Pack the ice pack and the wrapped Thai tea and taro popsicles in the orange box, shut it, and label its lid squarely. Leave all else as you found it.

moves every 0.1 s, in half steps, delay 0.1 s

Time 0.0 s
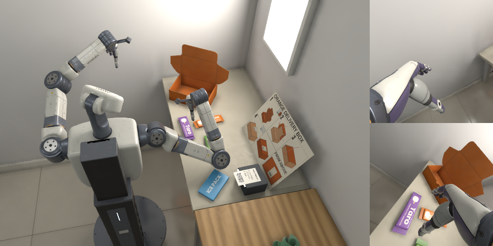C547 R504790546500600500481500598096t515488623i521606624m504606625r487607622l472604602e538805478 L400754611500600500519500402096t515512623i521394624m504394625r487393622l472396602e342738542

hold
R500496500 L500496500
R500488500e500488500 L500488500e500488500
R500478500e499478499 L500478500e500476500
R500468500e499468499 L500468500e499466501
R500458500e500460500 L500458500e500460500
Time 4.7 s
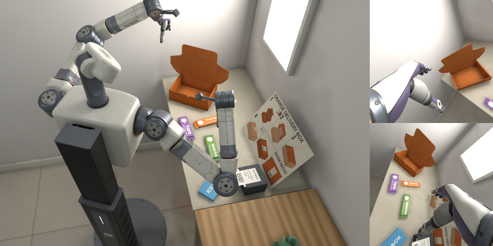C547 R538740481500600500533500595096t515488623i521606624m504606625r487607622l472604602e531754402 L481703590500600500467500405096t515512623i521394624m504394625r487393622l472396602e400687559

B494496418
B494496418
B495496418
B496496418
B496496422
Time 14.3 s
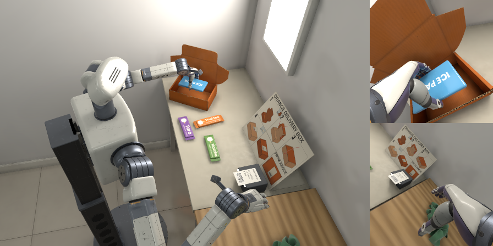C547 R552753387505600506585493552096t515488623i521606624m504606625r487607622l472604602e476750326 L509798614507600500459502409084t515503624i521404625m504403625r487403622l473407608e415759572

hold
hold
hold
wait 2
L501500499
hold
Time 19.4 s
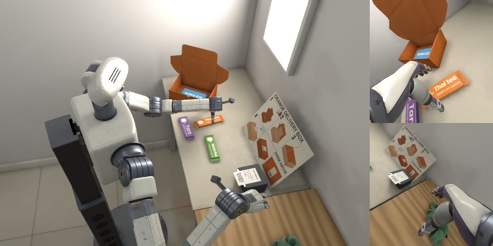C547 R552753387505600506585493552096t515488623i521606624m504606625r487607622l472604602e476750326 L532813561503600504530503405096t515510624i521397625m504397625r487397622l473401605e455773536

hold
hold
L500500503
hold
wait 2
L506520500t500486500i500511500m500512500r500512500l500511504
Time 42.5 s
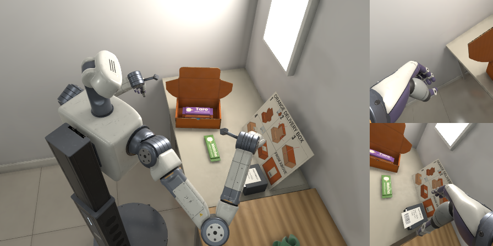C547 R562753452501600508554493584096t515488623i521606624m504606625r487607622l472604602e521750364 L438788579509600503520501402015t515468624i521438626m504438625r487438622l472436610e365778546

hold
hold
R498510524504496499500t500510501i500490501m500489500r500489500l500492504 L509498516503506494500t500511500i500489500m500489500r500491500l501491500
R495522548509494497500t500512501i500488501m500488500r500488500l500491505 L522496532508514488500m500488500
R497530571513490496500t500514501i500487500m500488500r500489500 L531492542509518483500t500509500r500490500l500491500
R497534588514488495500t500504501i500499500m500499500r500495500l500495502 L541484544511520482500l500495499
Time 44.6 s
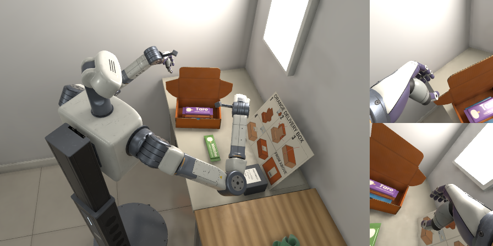C547 R560767534503595532522468592070t515505624i521589626m504589625r488590622l473591609e541760424 L482749592531594512493515401038t515479624i521427626m504426625r487426622l473424609e403759559

R502508616506490497500 L585462497
R500508615506490497500 L586468496499504501500e565438505
R499510616507490496500 L588472497497504503500e549420514
R499512613507490496500 L585476500496504501500e542412516
R499514608506490497500 L576484500e541432503
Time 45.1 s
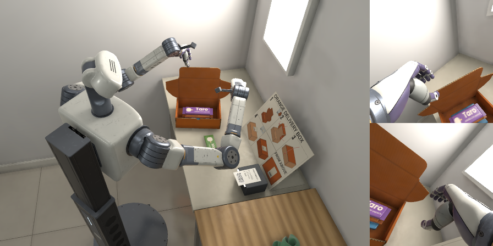C547 R560769566502593536511464593070t515505624i521589626m504589625r488590622l473591609e535756454 L506740591530595508488512401038t515479624i521427626m504426625r487426622l473424609e420741561

R501516592506492497500 L564494501497502500500e541458489
R502524569504494496500 L548508499
R503528544 L530516500499502499500
R502518520503500500500 L514514501
R503506506
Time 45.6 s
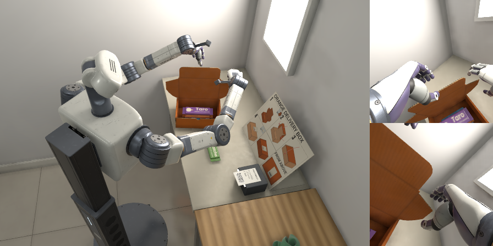C547 R560774586501592539504461592070t515505624i521589626m504589625r488590622l473591609e528749471 L519741591530595505486510401038t515479624i521427626m504426625r487426622l473424609e427735558

hold
hold
hold
hold
R501500499 L499500501
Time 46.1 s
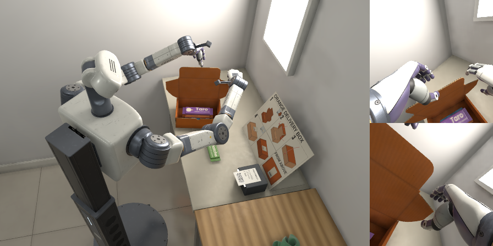C547 R560775586501592540504460592070t515505624i521589626m504589625r488590622l473591609e528750471 L519741591530595505486510401038t515479624i521427626m504426625r487426622l473424609e427736558

L497500500
R501500499
hold
hold
R501508499 L500520497t500497500i500503500m500502500r500503500l500503500
R500514497 L500538494t500495500i500506500m500505500r500506500l500506500
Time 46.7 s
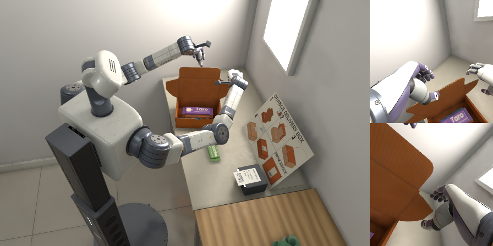C547 R560775586501592540504460592070t515505624i521589626m504589625r488590622l473591609e528750470 L519741591530595505486510401037t515479624i521427626m504426625r487426622l473424609e426737558

R499518499 L500544494t500495500
R499516499 L500542497t500496500i500506500m500505500r500506500l500505500
R500518497 L500542500t500496500i500506500m500505500r500506500l500505500
R500516497 L500538500t500496500i500506500m500505500r500506500
R500516497 L500524500t500496500i500506500m500505500r500506500l500504500
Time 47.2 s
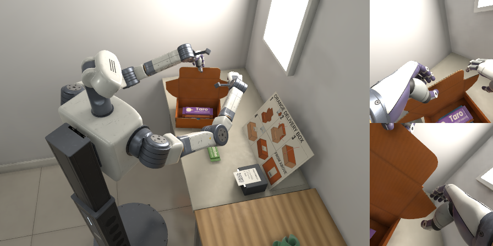C547 R560779585501592540504460592070t515505624i521589626m504589625r488590622l473591609e528752470 L519753590530595505486510401022t515473624i521436626m504434625r487435622l473433609e424744557

R500516497 Lt500496500i500506500m500505500r500506500l500504500
R503516494 Lt500496500i500506500m500505500r500506500l500504500
R503514492 Lt500496500i500506500m500505500r500506500l500504500
R506510489 Lt500496500i500507500m500505500r500506499l500504500
R506506486 L500500500t500496500m500505500r500505499l500504500
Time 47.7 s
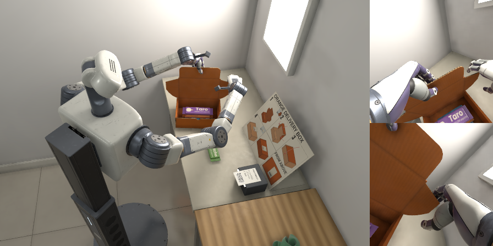C547 R561784584501592540504460592070t515505624i521589626m504589625r488590622l473591609e528754468 L519755590530595505486510401006t515466624i521446626m504443625r487446622l473440609e424744557

R506502478 L500502500t500495500m500505500l500504500
R504500469 L500504500t500499500m500505500l500504500
R503500465 Lt501489497i499509497m500502499r500505500l500509500
R498500463 Lt502478491i499515494m500503497
R494502464 Lt503470485i498519491m500505496
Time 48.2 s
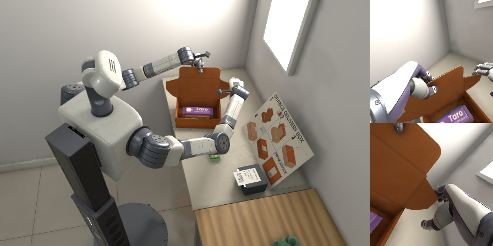C547 R562784577501592540504460592070t515505624i521590625m504589625r488590622l473591609e531759460 L519755590530595505486510401000t516463625i521449626m504449625r487451621l472448609e424744557

R488502467501500501500i500498500 Lr501505498
R483502470 Lt502469486i495519491m501505498r502506497
R478502471 Lm501505498l501502499
R473502474i501497500
R467502476501498499500
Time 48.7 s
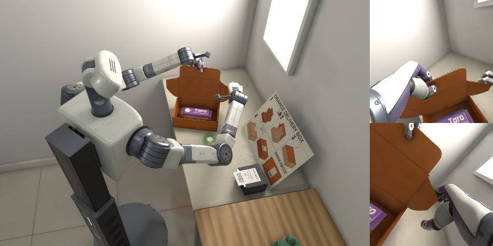C547 R558784568501591540505460591070t515505624i520590625m504589625r488590622l473591609e532764450 L519755590530595505486510401000t516463624i522451625m505450624r487451622l472450609e424744557

R460502480
R451504486503498500500i502498501
R448504494
R449502501
R450502511500500500500 Lt503469485m500504498l502502499
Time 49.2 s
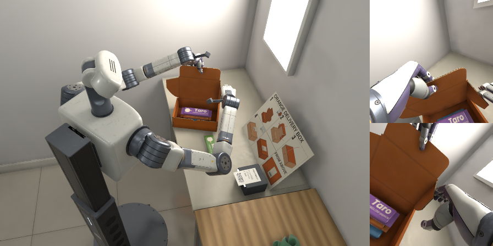C547 R547784564501591542505458590070t515505624i521589626m504589625r488590622l473591609e530769444 L519755590530595505486510401000t516463624i522451625m505450624r487451622l472450609e424744557

R451502521i502499500
R455502531503498500500
R460500537i502502500
R470500541
R480500540501500499500i501504499
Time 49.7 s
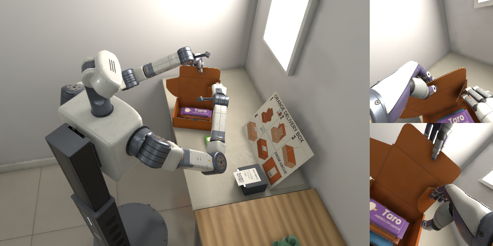C547 R536784571501590543505457590068t515505624i522587626m504588625r488590622l473591609e525771450 L519755590530595505486510401000t516462624i522451625m505450624r487451622l473450609e424744557

R489500527i499502499
Rm501503500 Ll499499500
hold
Rm501504500
Rm501505500
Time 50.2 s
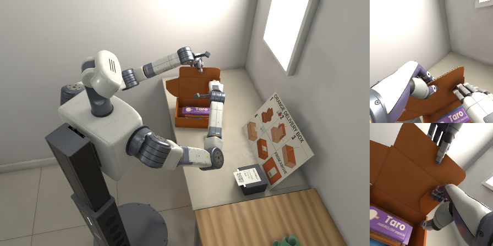C547 R534784575501590544505456590069t515505624i521589625m504587625r488590622l473591609e524771453 L519755590530595506487510401000t516462624i522450626m505450624r488452622l473450608e424744557

hold
Rm501505500
Rm501506500
hold
hold
Rm500506500
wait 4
R509498486t500512500i500486501m500490500r500488500l500488501 L503498497t501484494i498510496m500502499r501503499
R518498470m500489500 L501494499t500499500i500499500m500501500r500501500
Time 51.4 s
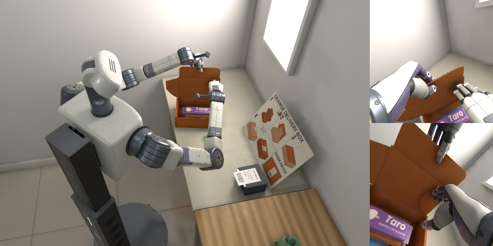C547 R534784574501590544505456590065t515507625i521586625m504588626r488587622l473588609e524771452 L519755590530595505487510401000t516463624i522450626m504450624r488452622l473450608e424744557

R531500460497500500500t500511500i500488500m500488500r500488500l499489500 L500486497t500502500i500498501m500498500r500498500l500498500
R541498462t500503500i500495500r500495500l499498499 L497474497500502500500t500504500i500496501m500496500r500497499l500495500
R551498472497500500500t500502500m500494500r500496500l500497500 L484460501499504499500t500509499i500487500m500492500r500483501l499489501
R557498482497500500500t500503500 L466456507494508497500t499521500i500475499m500480501r499470501l499479501
R558500498t500500499i500499500m500499500 L436478513490516493500t499529500i499471499m500470501r500471500l500473502e432514533
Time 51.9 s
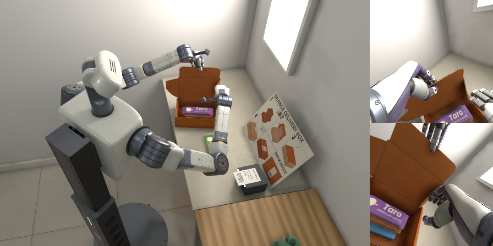C547 R544784565501591542505458590042t515517625i521574626m504575626r488575622l472577609e530769445 L517749590531595504484509402013t516470624i523441627m504444624r487441622l472442609e422742559

R556496510497500500500t500505499i500497499m500498499 L412506517491522487500t499522500i499474499m500475501r501481500l501472500e397538536
R539474521t500502500i500500499m500500499 L397530519493526484500i499486499m500483500r501488499l501484499
R515446525497498500500i500501500 L396540518498526480500m500491500r500491499l501490498
R486424524497498500500m500501500 L398552513506522478500l500496499
R465408521497498500500 L405564509515516475500
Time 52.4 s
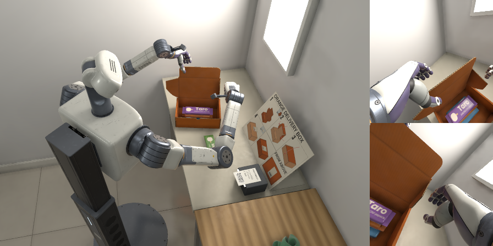C547 R554777569501592540504460591038t515520624i521573625m504573625r488574622l473576610e533761452 L493753594544590492465509407069t515496624i522411625m504412625r488411622l472410609e388757564

R451402518497498500500 L419576504523508478500
R446402515494496500500 L431586499528498483500
R437410515493494501500 L452584487530484491500
R430416522493494501500 L474576478531474498500
R425432537490492501500 L492550474525466509500
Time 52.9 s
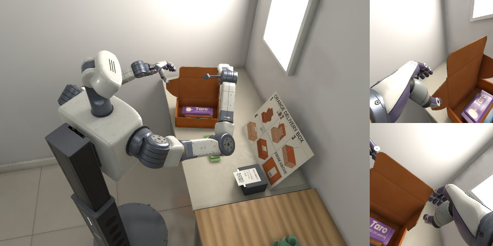C547 R539751574499593536501464593038t515520624i521574626m504574625r488574622l473576610e534751463 L475773594556582514470536412070t515496624i521411625m504411625r488410621l472409608e364774550

R420446552487492504500 L502526476515460519500
R426458561487492504500 L503496483503460524500
R433468560489492502500 L502478490492464529500
R452490545493494501500 L499476496485470531500
R466510529496496501500 L499482496482478528500
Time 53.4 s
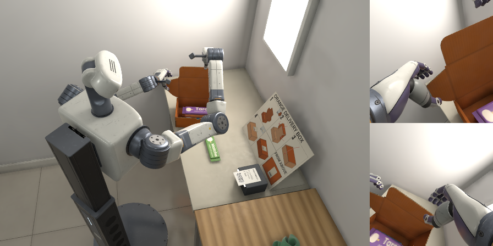C547 R520739588494596526495474596038t515520624i521574626m504574625r488574622l473576610e525738481 L473776590531589534492538408070t515496624i521411625m504411625r488410621l472409608e384779547

R487514512 L500490497488488517500
L501496499496496507500
hold
hold
hold
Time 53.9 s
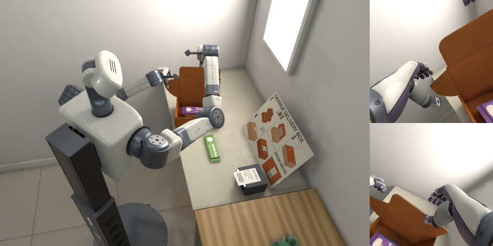C547 R517741590494597525494475597038t515520624i521574626m504574625r488574622l473576610e523738482 L473774590519594529496531405070t515496624i521411625m504411625r488410621l472409608e389777548

hold
R501520501t500505500i500494500m500496501r500495500l500497500 L500506500
R500538500e503518489 L500512500
R500546500t500505500i500494500m500495500r500495500l500496500 L500518500
R500542500t500504500i500494500m500494500r500495500l500496500 L500518500e493502501
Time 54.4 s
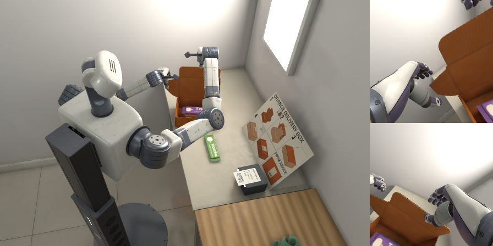C547 R517746590494597525494475597030t515524624i521568626m504570626r488570622l473573610e524741481 L473776590519594529496531405070t515496624i521411625m504411625r488410621l472409608e388778547

R500540500t500504500i500494500m500494500r500495500l500496500 L500516500e493502501
R500538500t500504500i500494500m500495500r500495500l500495500 L500514500e496502498
R500522500t500504500i500494500m500494500r500495500l500495500 L501516499
Rt500504500i500494500m500494500r500495500l500495500 L499516499
Rt500504500i500494500m500494500r500494500l500494500 L497516497
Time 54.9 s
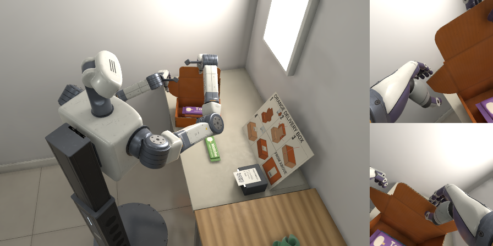C547 R517755590494597525494475597013t515531624i521558626m504560626r488561622l473565610e523745479 L473781590519594529495531405070t515496624i521411625m504411625r488410621l472409608e387778547

Rt500504500i500494500m500494500r500494500l500494500 L497514494500498500500
Rt499504500i500494500m500494500r500494500l500494500 L496510490
Rt499505500m500494499r500494500l500494500 L495506486
R500502500t500505500r500495500l500494500 L492502477
R500504500t500505498i499494498r500493500l500491499 L491502470501502499500
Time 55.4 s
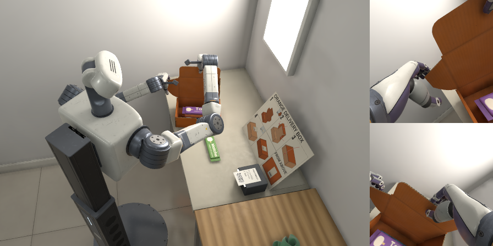C547 R517755590494597525494475597002t515536625i522553626m504552625r488553622l473556610e523745479 L472783587519594530496531405070t515496624i521411625m504411625r488410621l472409608e385780545

Rt502516494i498488495m500497498 L496502466503502497500
R500504500t503526488i498482492m501494496 L500502465503500497500
Rt504530486i498482492m501494497r501495497l500499500 L507502463502500496500
Ri499482492m500494497 L510502464503500494500i499502501
Rr501494497l501498499 L515502467504502496500
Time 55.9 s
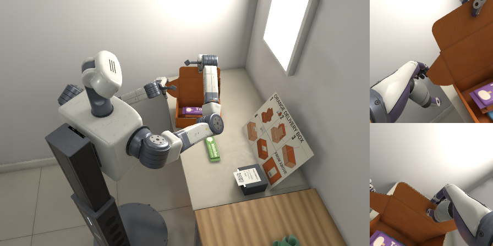C547 R517755590494597525494475597000t515537624i521550626m505550624r487548622l472550609e523745479 L471783578522592532497533406071t515496624i521409625m504411625r488410621l472409608e385783541

Rr501495497 L520502468503502497500i500503501e514504492
L527504470503500497500i501504500e520502492
L533504474504500496500
L540504479504500496500
L546504482506500497500
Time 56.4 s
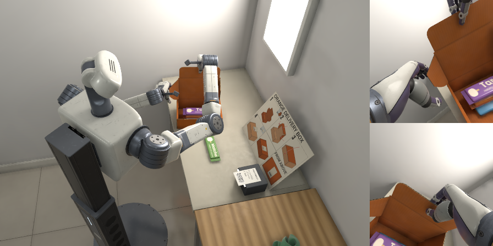C547 R517755590494597524493475597000t515537624i521550625m503550624r487549622l472550609e523745479 L478784570526590536499537407070t515496624i520411625m504411625r488410621l472409608e390785537

L551504488506500497500
L552504498506500495500i502501501
L552504509506500495500
L549504517504498496500
L544504524506498497500e532486508
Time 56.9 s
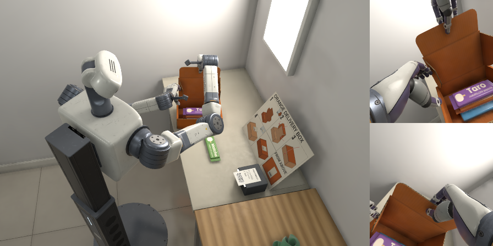C547 R517755590494597524494475597000t515537624i521550625m503550624r487549622l472550609e523745479 L490784569528587540501542409069t515496624i521412626m504411625r488410621l472409608e401784535

L538504532506498497500i502499500
L530502538504498496500
L520502536504498496500i501497499
L511502523i500496499
L504500510501500499500m500499500
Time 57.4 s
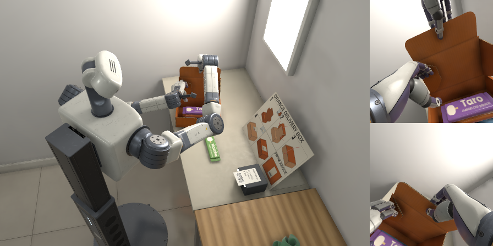C547 R517755590494597525494475597000t515538624i521551626m503549624r487548621l473548608e523745479 L499785578530584545505546411069t515496624i522412626m504412625r488410621l472409608e406781537

Li499499500
Li499499500m500498500
Rt502528487m501495498r501497499 Li499499500
hold
hold
Lm501497500
hold
hold
Lm500496500
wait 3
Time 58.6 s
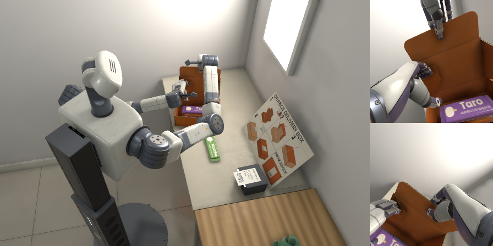C547 R517755590494597525494475597000t515538624i521551626m504549624r488548622l473548608e523745479 L499785578530584545505546411070t515496624i521411625m504411625r488410621l472409608e406781537

hold
L489500488497506503500t500511500i500489500m501483500r500489500l500492496
L477498478496510504500t500514499i500488500m501478498r500488500l501492496
L463498472493508504500i500490500m501479498l500493497
L454496471493506504500i500495499m500493499r500494500l499494497e463510502
L446498477494504505500i500494498m499502501l499493497e457508507
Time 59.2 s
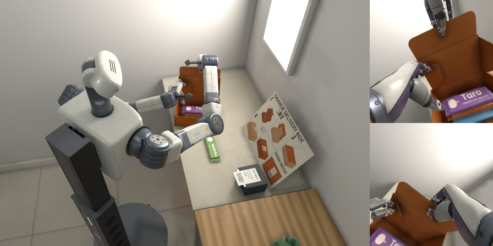C547 R517755590494597525494475597000t515538624i521551626m504549624r488548622l473548608e523745479 L492784572530587540499542409096t515509623i521399626m505388624r487397621l473402606e399783537

R499504499503500500500 L440498488493502507500i500494498m499507501r500498500e453506508
R498512483517502498500 L438498503493502507500e450502511
R498522466531504498500 L441494516491504508500i500501500e450496517
R499530457540504499500 L454490532487512509500i500503501m500501500e455486525
R499536460540502499500 L471484546484522512500e463474537
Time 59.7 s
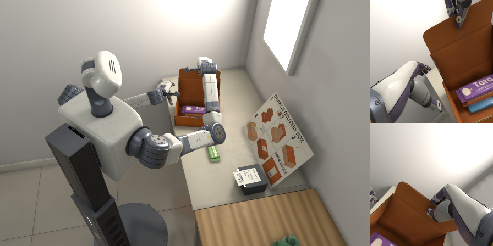C547 R517756585496590544496456590000t515538624i521551626m504549624r487548622l473549609e526757468 L476783574526591532491535407096t515510623i521395624m504395625r487395622l472397603e386783541

R500542467541502497500 L482486560481532515500
R501548475541502497500t504528487m501494497r501496498 L492494568480542513500
R501558480540500499500 L497510571484546507500
R501568486538500500500 L500526568490548504500
R500574497537500498500 L509544563497550500500
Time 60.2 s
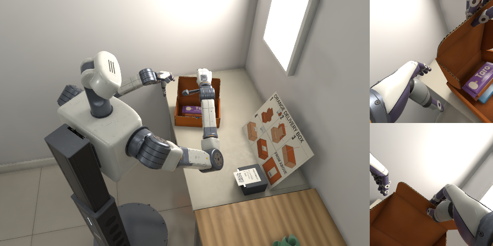C547 R516762577498565576494424565000t516538624i521551626m504550624r488548622l473548608e522775448 L474783589524597509453519414096t515510623i521396625m504395625r487395622l472397603e375774552

R503566506531500498500 L514556556504548496500
R503554506516500499500 L515566543512542492500
R503542506501500501500 L516564532514532492500
L512544519509518495500
L507520510
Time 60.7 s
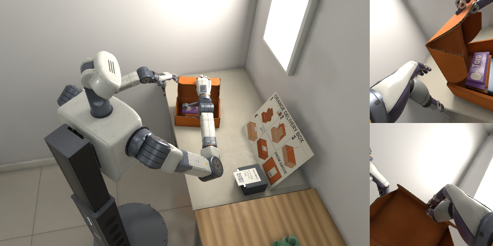C547 R516766578499549587493413549000t516538624i521552626m504552625r487549622l473548608e523776444 L477796598531595507429528436096t515510623i521396625m504395625r487395622l472397603e368771553

R501532507
L501506501500500500500
hold
hold
hold
R500536503t502518493i499488495m500495498r500497499 L507506513497508506500
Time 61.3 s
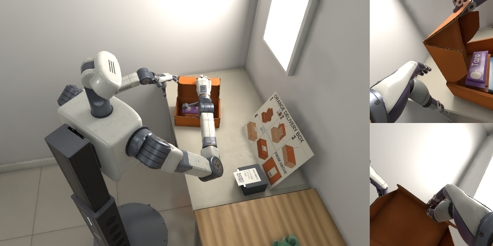C547 R516766578499549587493413549000t516538624i521552626m504552625r487549622l473548608e523776444 L477797598531595508429529436096t515510623i521396625m504395625r487395622l472397603e368772553

R500542500t500503499i500498499m500499499r500499500 L509506522494514508500
R500548503487500501500t500498500i500501500m500501500r500502500l500502500 L513506526494518508500
R501548507484500501500t500497500i499502500m500503500r501504500l499504500 L515508525496520507500
Rt500496499i500507499m501505499r501507498l499509500 L519508520497520506500
R500512503487500501500t499484499i500518497m501516498r500524499l498522501 L521506516497520506500
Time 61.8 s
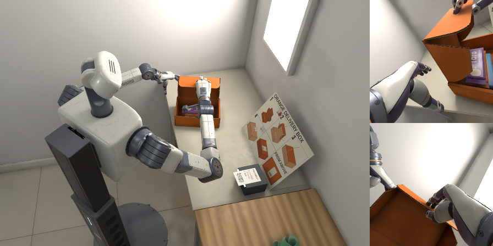C547 R516771577499552585493415552015t516530625i521560628m503560626r487556624l473551608e522777443 L480798603525597500418521446096t515510623i521396625m504395625r487395622l472397603e373765559

R499478493484500501500t499474498i500524496m501524498r500527498l500528501 L524508514497520506500
R498440483482498501500t499481500i499522496m501521498r501516499l500523501 L524508514498520504500
R496422481474498502500t500494500i498517496m500514499r501507499l501511500 L525510509500520503500
R499416487466500502500t500503501i499504500m500501501r500502500l501506499 L524512508500520503500
R501422507457506504500i500496502m499496501 L522514506501520501500
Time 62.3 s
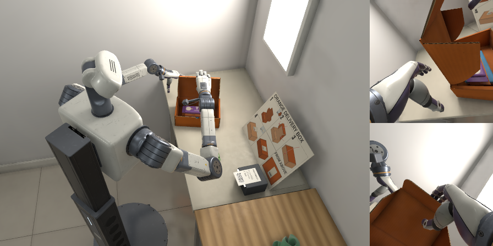C547 R515760574497566575494425566064t515509624i520589622m505587624r488581622l472581610e523775447 L486800606521598494409517463096t515510623i521396625m504395625r487395622l472397603e384762561

R505432531452510507500t500502500i501492503 L521516508501520501500
R505448558449514510500 L518518508501520501500
R503468574452516510500e500394612 L520516506503522500500
R502502572467512506500e496414581 L517518503503522500500
R504534557484506501500m500499500 L517516501503520500500
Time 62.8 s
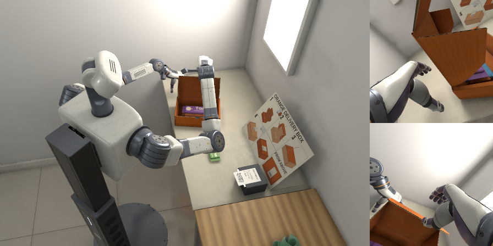C547 R516747585497591541507459591055t515512624i521582625m504582625r487582622l473584609e525752473 L492805607518598491403516482096t515510623i521396625m504395625r487395622l472397603e394759561

R503544524 L519518496504520499500
R502538490 L519516496506520500500
R499532457 L516518493506520500500
R498530436501502499500e510550447 L516518488504520499500
R497536429e508554441 L513518485504520499500
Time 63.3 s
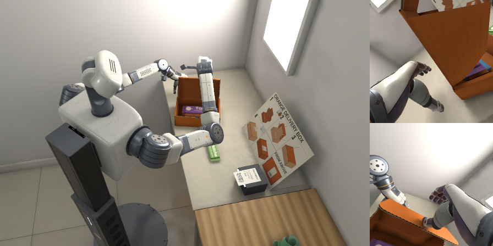C547 R517756585498593538509463592053t515513624i521582625m504581625r487582622l473584609e524758468 L496809606517598492401517501096t515510623i521396625m504395625r487395622l472397603e405757560

R497542432499502499500 L512516483506518500500
R497548435499502499500t499498500 L513514479503510500500
R495552439t499497500 L517510471
R495558442499500499500t499496500 L514510471
R498560450 L511506479
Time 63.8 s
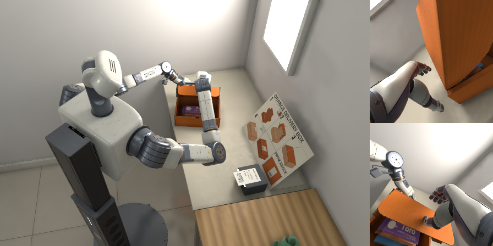C547 R515768567500593538510462592052t515514624i521582625m504581625r487582622l473584609e526770451 L500813600517598492402517512096t515510623i521396625m504395625r487395622l472397603e407759557

R500564465499502499500 L506504489
R499564482t499497500
R500564500497502500500 L501504499
R501560516492500500500 L503502497
R502546526486500499500 L503502497
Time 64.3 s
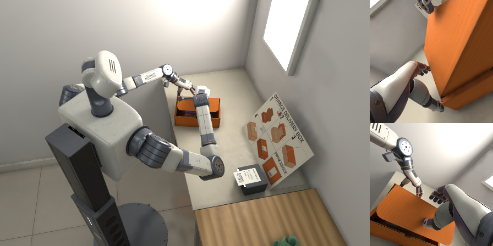C547 R515784561501593536511464593057t515509624i521582625m504581625r487582622l473584609e523776445 L501814597517598493402517512096t515510623i521396625m504395625r487395622l472397603e407760557

R503534530484500501500 L501502499
R502532526t500504500 L501502499
R502532517500500500500t500506500
R501536504510500499500t501508501
R499538493517500498500t501509501
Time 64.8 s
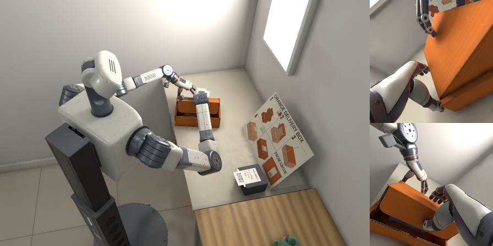C547 R516793566501596528511472595060t514506624i521582625m504581625r487582622l473584609e521776448 L501814597517598493402517511096t515510623i520396625m504395625r487395622l472397603e407760557

R499534490510500499500t501510501 Li502499500
R500530492500500500500t501508500i500497500m500498500r500494500l500494500
R500522497496500501500i500495500m500496500
R500514500m500495500
R500508500i500497500r500499500 Li503500499
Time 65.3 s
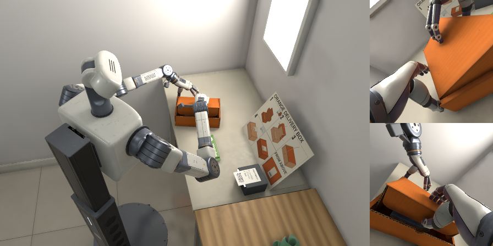C547 R515799564502594533510467594058t515508625i521580625m504582625r487579622l473579609e519779444 L501814597517598492402518511096t515510623i520395625m504395625r487395622l472397603e407760557

Ri500498500
R500508497t500506499i500499500m500498500
R498512480t500502500m500499500 L500502500
R497518465t500499500i500501500m500501500r500501500l500501500 L500502503
R498532469t500497501i500502500m500501500r500502500l500504500 L500502506
